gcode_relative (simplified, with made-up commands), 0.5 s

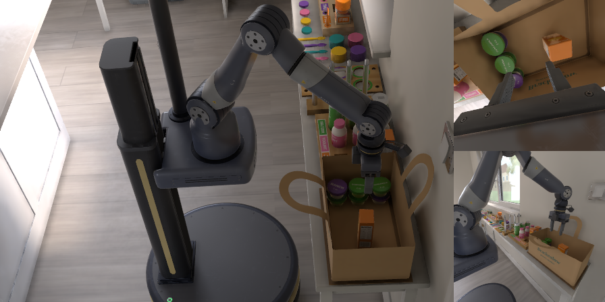R 479 -237 188, -1 0 -100, -9 -100 0, 58. Base. Camera 256 -1338 1468, -9 69 -72, 99 2 -11

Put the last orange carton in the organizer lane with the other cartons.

G91 G1 X-7.6 Y-62.7 Z-29.9 A0.1 B-0.2 C-1.3 S58.0
